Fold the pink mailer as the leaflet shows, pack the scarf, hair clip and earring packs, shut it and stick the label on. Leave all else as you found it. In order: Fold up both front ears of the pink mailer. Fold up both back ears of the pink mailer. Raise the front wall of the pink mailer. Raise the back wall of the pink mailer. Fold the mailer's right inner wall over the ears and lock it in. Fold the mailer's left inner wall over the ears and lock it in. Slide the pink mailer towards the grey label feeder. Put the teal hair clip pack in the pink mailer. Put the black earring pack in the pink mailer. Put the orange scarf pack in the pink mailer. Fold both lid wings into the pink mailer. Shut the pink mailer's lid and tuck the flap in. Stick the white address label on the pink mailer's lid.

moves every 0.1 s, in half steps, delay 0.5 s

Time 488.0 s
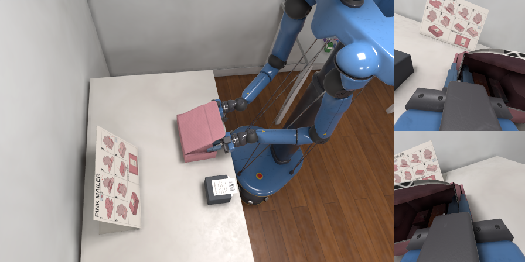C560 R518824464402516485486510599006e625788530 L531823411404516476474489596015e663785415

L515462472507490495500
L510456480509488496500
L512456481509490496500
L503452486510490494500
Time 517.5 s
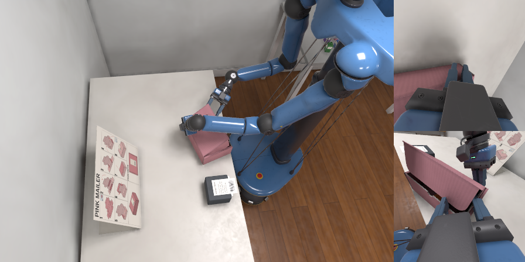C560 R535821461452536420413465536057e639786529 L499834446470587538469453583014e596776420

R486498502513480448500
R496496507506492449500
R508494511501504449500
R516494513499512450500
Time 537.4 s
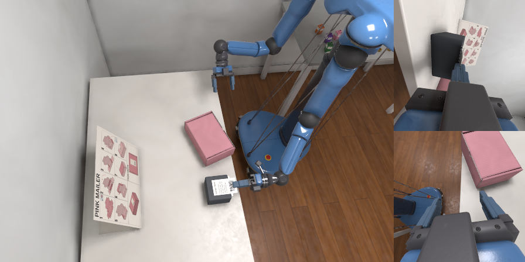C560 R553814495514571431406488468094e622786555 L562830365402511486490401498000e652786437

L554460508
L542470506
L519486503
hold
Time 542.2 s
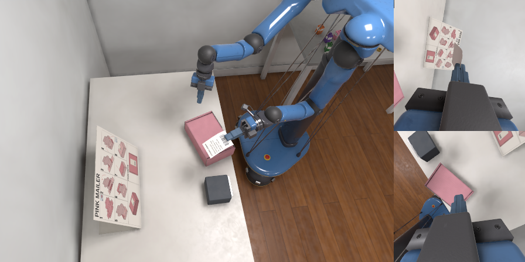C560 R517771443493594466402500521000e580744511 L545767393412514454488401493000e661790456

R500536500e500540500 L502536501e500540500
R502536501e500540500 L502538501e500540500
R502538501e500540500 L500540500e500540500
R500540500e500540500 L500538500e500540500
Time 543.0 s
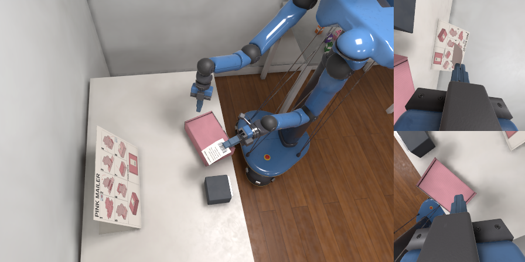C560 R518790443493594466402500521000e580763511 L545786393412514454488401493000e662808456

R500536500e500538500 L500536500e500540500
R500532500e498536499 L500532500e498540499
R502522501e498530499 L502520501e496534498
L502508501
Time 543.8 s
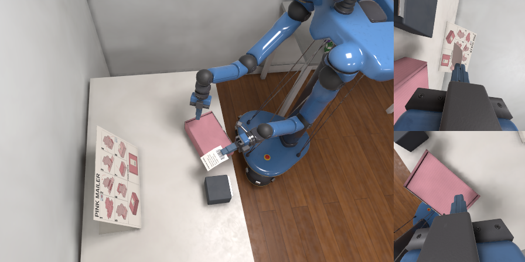C560 R517807443493594466402500521000e580780511 L545803393412514454488401493000e661825456

R498502499 L494510546
L489520596
L489520613
R500498500 L490518612
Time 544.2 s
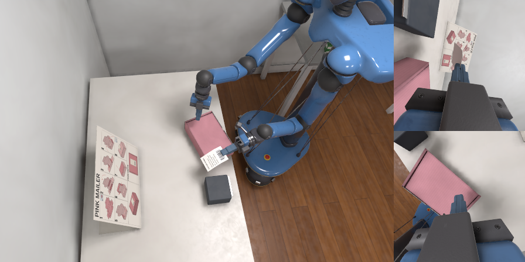C560 R518807443493594466402500521000e580780511 L545803393412514454488401493000e661825456

L488520611
L489522609
L488528606
L488530597
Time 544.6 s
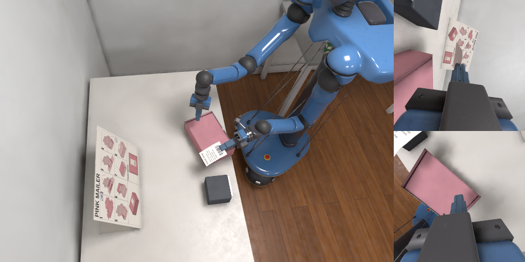C560 R517808443493594466402500521000e580780511 L543806407412514454488401493000e667825457

L495520558
L500506518
L500500500
hold
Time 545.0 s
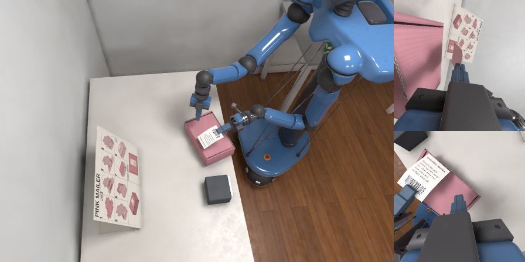C560 R517808443493594466402500521000e580779510 L541811432412514454488401493000e669825453

hold
hold
hold
R502500501
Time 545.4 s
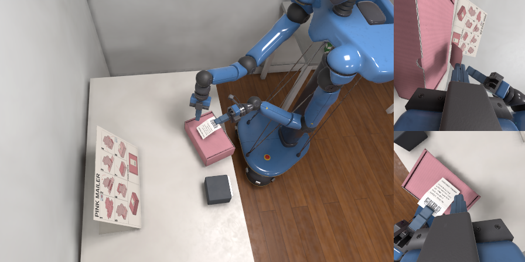C560 R517808443493594466402500521000e579779510 L540814442412514454488401493000e667825452

hold
hold
hold
L503514504
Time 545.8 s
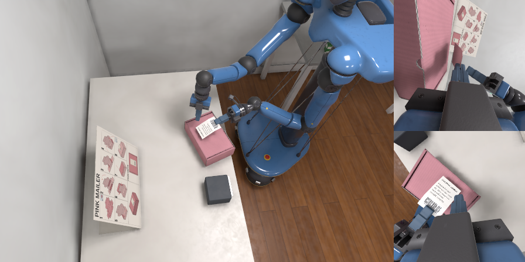C560 R517808443493594466402500521000e579779510 L540814442412514454488401493000e667825452

R502502496 L505530507
R511520479 L504534505498500499500
R520540461 L502532501
R525550452500502500500 L500534500
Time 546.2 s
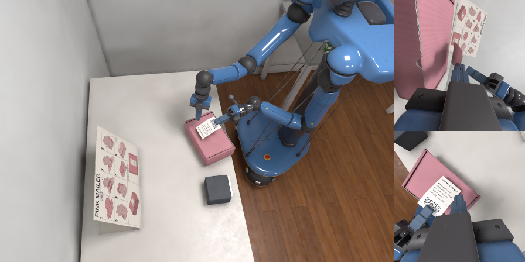C560 R517808443493594466402500521000e580780511 L540814442412514454488401493000e667825452

R521548455 L500532500
R516546470 L502518501
R508544484
R504538493
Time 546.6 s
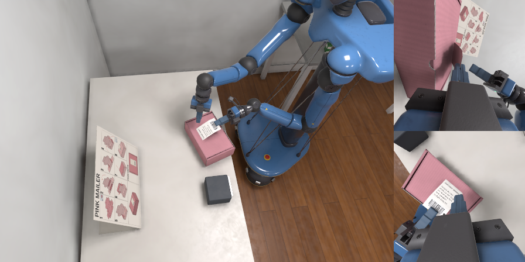C560 R520812438493594466402500521000e581780509 L541821443412514454487401494000e669825452

R501530498
R502524501
R502518501
R499512502
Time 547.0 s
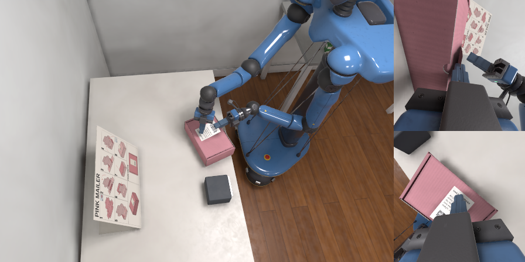C560 R523823431493594467402500522000e584780506 L541825443412514454487401494000e670825452

hold
hold
L498500499
hold
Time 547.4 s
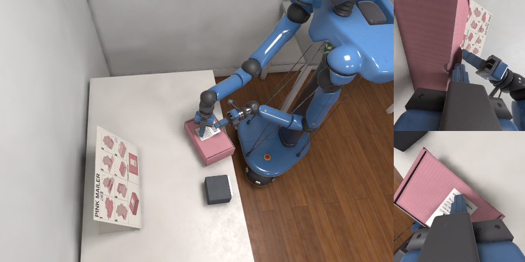C560 R523828431493594466402500522000e585781506 L541825443412514454487401494000e670825452

hold
hold
L498502499500500500514
hold
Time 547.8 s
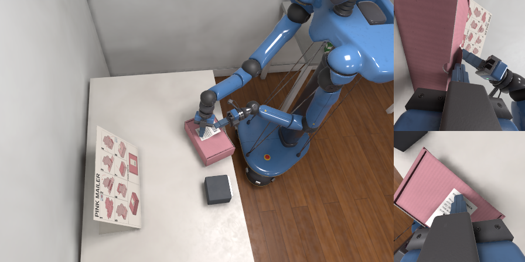C560 R523828431493594466402500522000e584781506 L541825443412514454488401493000e669825452

hold
hold
hold
hold
L504502502
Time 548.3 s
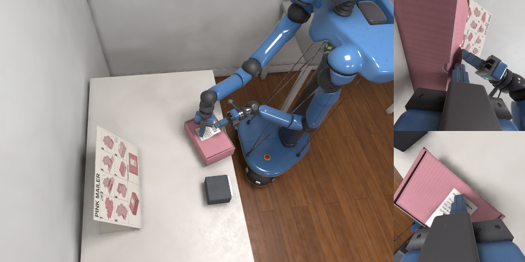C560 R523828431493594466402500522000e584781506 L541825443412514454488401494009e669825452

L516500508
L529500513
L537500515
L544496516
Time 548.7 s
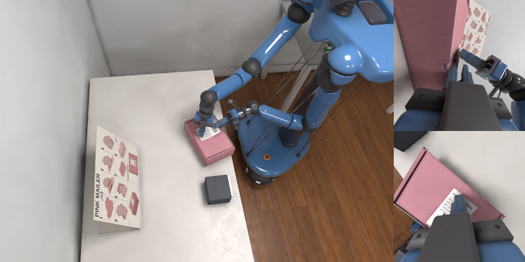C560 R523828431493594466402500522000e584781506 L541825443412514454488401494014e669825452

L557488516
R502504501 L569486515
R505490503 L573484515
R516478508 L562486511
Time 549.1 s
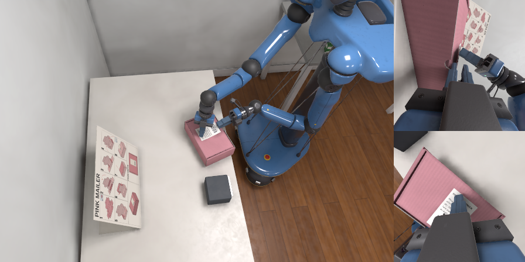C560 R523828431493594466402500522000e584781506 L547825446412514454488401494014e674824450

R536480518 L533490506
R546496524
R530514516
R511522505
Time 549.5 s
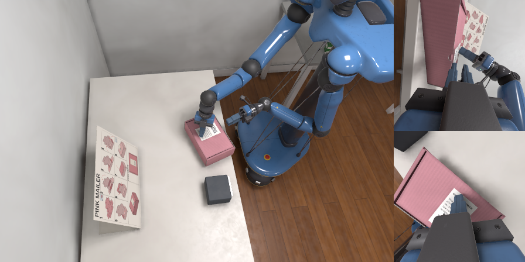C560 R524827431493594467402501522000e585782506 L561822449412514454487401493014e685821442

R502522501
R502508501
R505488503
R516478508
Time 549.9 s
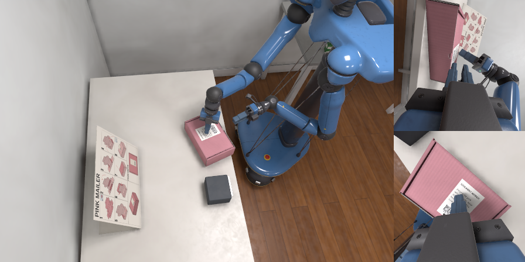C560 R531826435492594466402500522000e590790510 L565821450412514454488401494014e687819439

R537480519
R548498525
R532514516
R512522506
